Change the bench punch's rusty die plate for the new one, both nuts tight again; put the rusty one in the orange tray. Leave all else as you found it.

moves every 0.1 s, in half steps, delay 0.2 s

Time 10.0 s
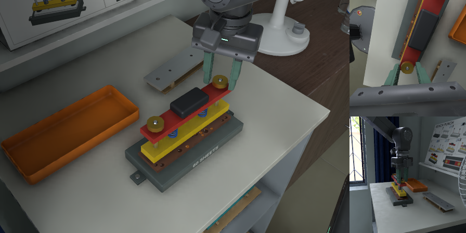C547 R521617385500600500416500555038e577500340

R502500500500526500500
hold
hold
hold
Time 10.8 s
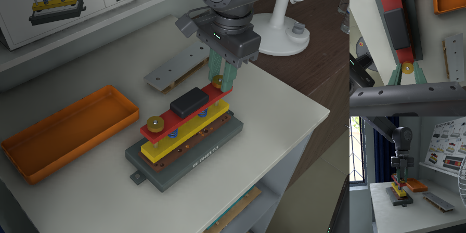C547 R521617385500600500433500574027e577500340

R500498500500388500500
R500498500500388500500
R500498500500390500500
R500498500500390500500
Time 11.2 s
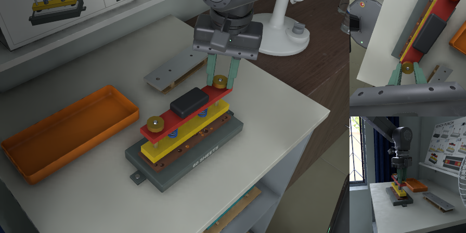C547 R521617385500600500400500501027e577500340

R500498500500388500500
R500498500500388500500
R500498500500390500500
R500498500500390500500
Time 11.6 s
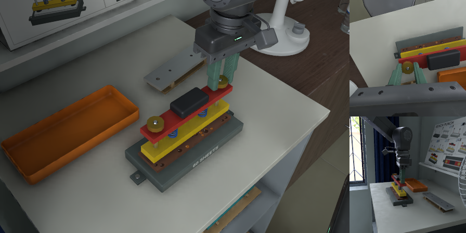C547 R521617385500600500425500434027e577500340

R500498500500388500500
R500498500500388500500
R500498500500388500500
R500498500500390500500
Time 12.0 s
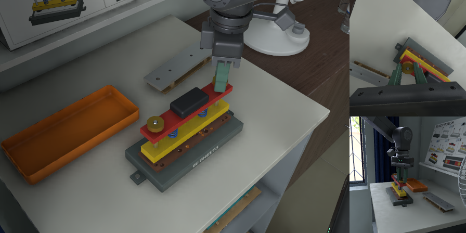C547 R521617385500600500509500400027e577500340

R500498500500390500500
R500498500500388500500
R500498500500388500500
R500498500500390500500
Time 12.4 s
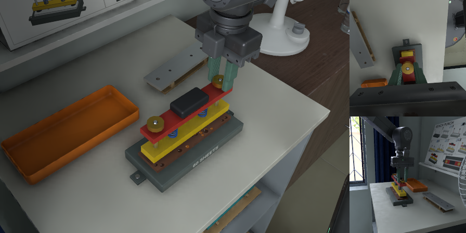C547 R521617385500600500580500440027e577500340

R500498500500390500500
R500498500500388500500
R500498500500388500500
R500498500500390500500
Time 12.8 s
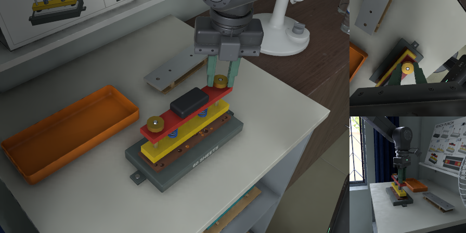C547 R521617385500600500598500519027e577500340

R500498500500398500511
R500498500500434500500
hold
hold
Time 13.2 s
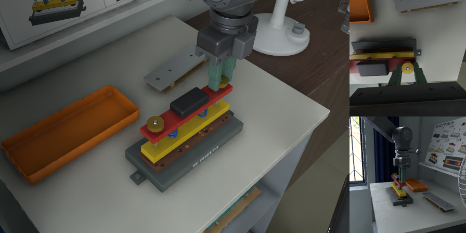C547 R521617385500600500563500577027e577500340

hold
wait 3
R504500498
hold
hold
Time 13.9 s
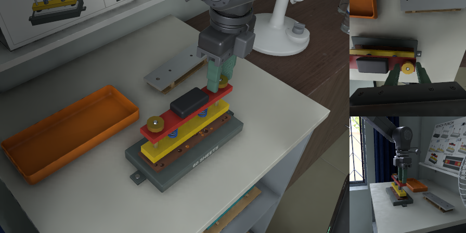C547 R521617385500600500562500578038e578500340

hold
R502498500500546500500
R502498500500592500500
R500500500500610502500
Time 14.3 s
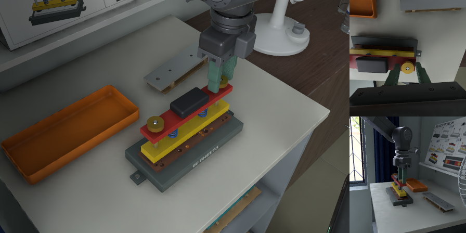C547 R522617385500600500572500569038e578500340

R500500500500610500500
R502498498500610500500
R502498498500612500500
R502500500500612500500
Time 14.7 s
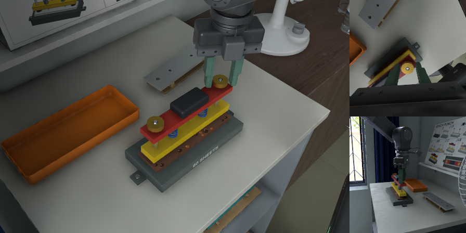C547 R521617385500600500600500494038e578500340

R500500500500610500500
R500500500500610500500
R502498500500610500500
R502498500500612500500
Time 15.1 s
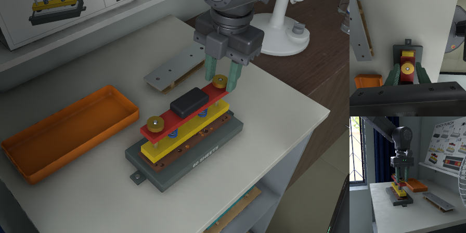C547 R521617385500600500562500422038e578500340

R502500498500612500500
R500500498500610500500
R500500500500610500500
R502498500500610500500
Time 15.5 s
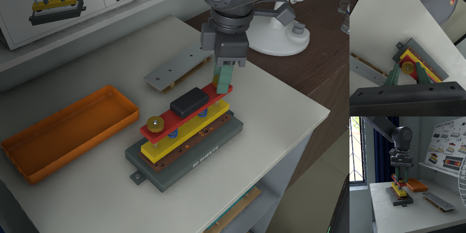C547 R521617385500600500483500401038e578500340

R502498500500612500500
R502498498500612502500
R500500498500610502500
R502500500500610500500
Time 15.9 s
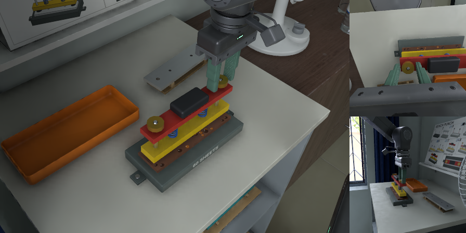C547 R521617385500600500416500446038e578500340

R500500500500610500500
R500500500500612500500
R502498500500612500500
R502498500500610502500
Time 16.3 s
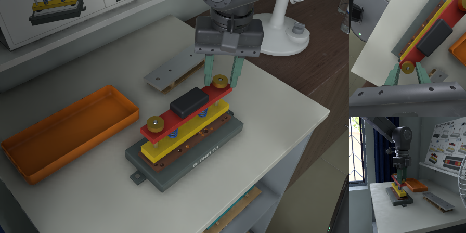C547 R521617385500600500404500527038e578500340

R502498498500610502500
R502500498500608500500
R500500500500600500462
R500500500500564500500
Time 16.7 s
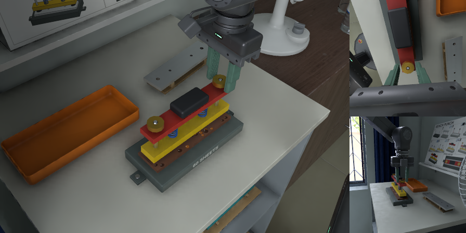C547 R522617385500600500454500589038e578500340

R502498500500526500500
hold
hold
hold
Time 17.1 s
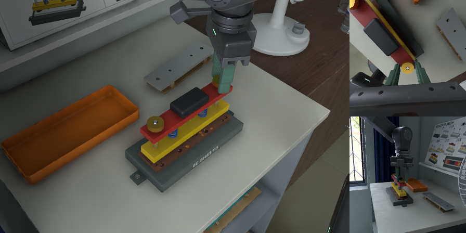C547 R522617385500600500482500598028e578500340

R500500500500492500500
R500500500500454500500
R500500500500412500500
R500500498500392500500
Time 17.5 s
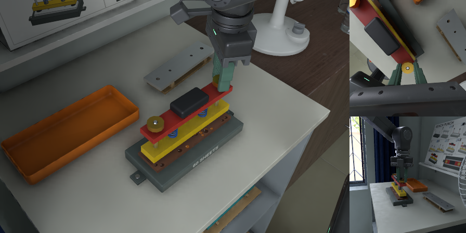C547 R522617385500600500468500595027e578500340

R500500498500390500500
R502500498500390500500
R502500498500388500500
R502500498500388500500
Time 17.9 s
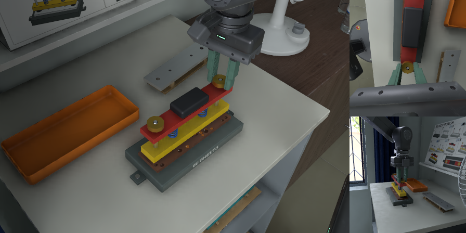C547 R521617385500600500409500542027e578500340

R502500498500390500500
R502500498500390500500
R502500498500388500500
R502500498500388500500
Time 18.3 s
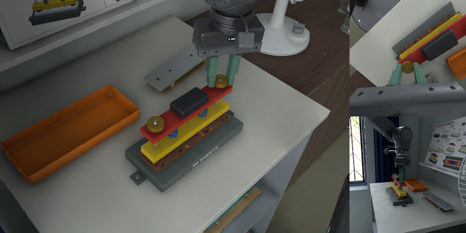C547 R521617385500600500408500460027e578500340

R504500498500390500500
R504500498500390500500
R504500498500390500500
R504500498500388500500
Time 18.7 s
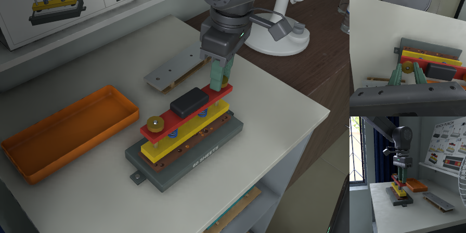C547 R521617385500600500468500405027e578500340

R504500500500388500500
R504500500500390500500
R504500500502390500500
R504500500502388500500
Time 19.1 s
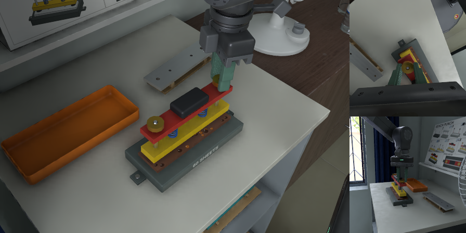C547 R521617385500600500549500413027e578500340

R504500500500388500500
R504500500500390500500
R502500500502390500500
R502500500502388500500
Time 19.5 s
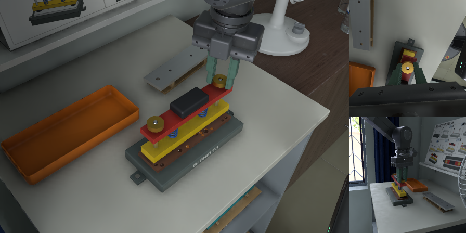C547 R521616384500600500597500478027e578500340

R502500502500388500500
R502500502500390500500
R502500502500398500511
R502500500500434500500
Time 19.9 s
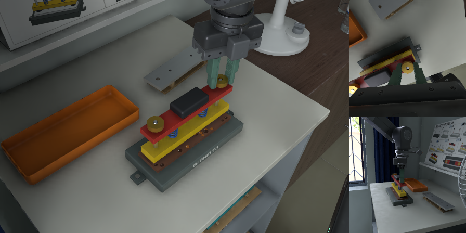C547 R521616384500600500582500557027e578500340

hold
hold
hold
hold
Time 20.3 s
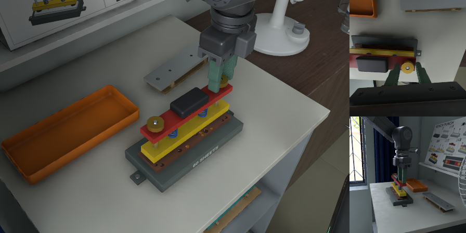C547 R522617385500600500562500578038e578500340

R500498500500546502500
R500498500500592502500
R502498500500610500500
R502500500500610500500
R500500500500610500500
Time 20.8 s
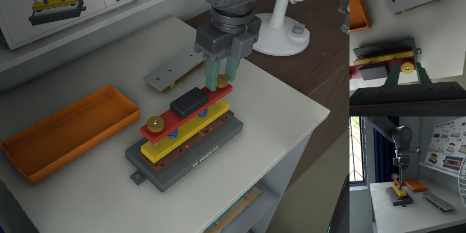C547 R521616385500600500590501544038e578500340

R500500500500612500500
R502498498500612500500
R502498498500610500500
R502500500500610500500
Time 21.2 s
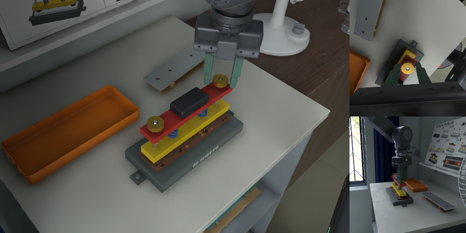C547 R521617385500600500593500463038e578500340

R500500500500612500500
R500500500500612500500
R502498498500610500500
R502498498498610500500
